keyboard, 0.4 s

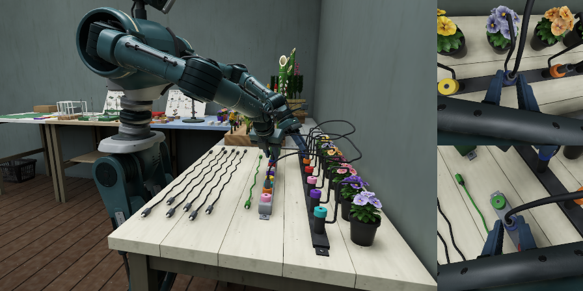R 197 254 957, 32 80 50, 83 1 -56, 23. L 329 239 1013, 49 80 -34, -55 -2 -83, 23. Base. Camera 322, 0 22 97, 100 0 0

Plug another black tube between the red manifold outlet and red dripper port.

R> a4 r21 s7 L> a11 r23 w7 x1
